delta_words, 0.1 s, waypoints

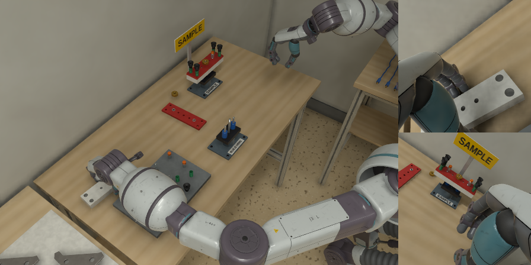R 316 883 1145, 0 100 0, -80 0 59, 28, tips 21 34 153, 34 82 155, 9 82 154. L -326 1101 735, 0 100 0, 74 0 -67, 70, tips 21 -12 153, 34 -103 154, 9 -104 154. Camera 1123, 0 75 66, 100 0 0

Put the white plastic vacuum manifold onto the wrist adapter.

R right 0 tipleft 1 open 1t500500500i500500500m500500500 L right 0 tipaway 1 close 3t500496500i500502500m500501500
